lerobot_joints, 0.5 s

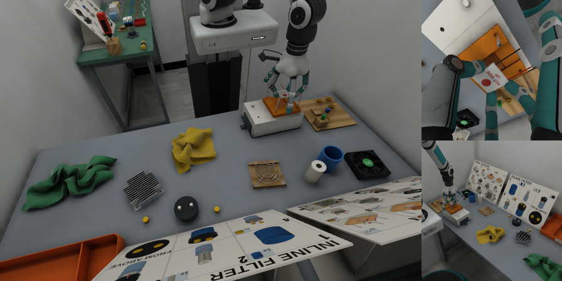R joints -26 15 135 0 30 -65, 386 164 140, 0 0 -100, -2 100 0, 42, tips 0 -28 147, 93 -30 143, 17 23 147, -18 24 147, -93 -30 143. Torso joints 774. Base. Camera 908 -185 578, -64 8 -76, 20 98 -6
{"j1.pos": -26.4, "j2.pos": 14.7, "j3.pos": 135.2, "j4.pos": 0.5, "j5.pos": 29.9, "j6.pos": -65.1, "grip.pos": 26, "thumb_x.pos": 0.0, "thumb_y.pos": -28.2, "thumb_z.pos": 147.2, "index_x.pos": 93.3, "index_y.pos": -30.3, "index_z.pos": 143.5, "middle_x.pos": 16.8, "middle_y.pos": 23.1, "middle_z.pos": 146.5, "ring_x.pos": -17.5, "ring_y.pos": 23.7, "ring_z.pos": 146.6, "little_x.pos": -93.1, "little_y.pos": -30.0, "little_z.pos": 142.9, "t1.pos": 774.0, "forward.pos": 0.0, "left.pos": 0.0, "turn_left.pos": 0.0}

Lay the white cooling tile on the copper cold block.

{"j1.pos": -26.5, "j2.pos": 19.0, "j3.pos": 135.1, "j4.pos": 0.4, "j5.pos": 25.9, "j6.pos": -64.9, "grip.pos": 17, "thumb_x.pos": 0.0, "thumb_y.pos": -20.4, "thumb_z.pos": 144.3, "index_x.pos": 93.3, "index_y.pos": -30.3, "index_z.pos": 143.5, "middle_x.pos": 15.0, "middle_y.pos": 17.3, "middle_z.pos": 144.5, "ring_x.pos": -16.2, "ring_y.pos": 18.0, "ring_z.pos": 144.6, "little_x.pos": -94.0, "little_y.pos": -30.6, "little_z.pos": 143.1, "t1.pos": 774.0, "forward.pos": 0.0, "left.pos": 0.1, "turn_left.pos": 0.0}
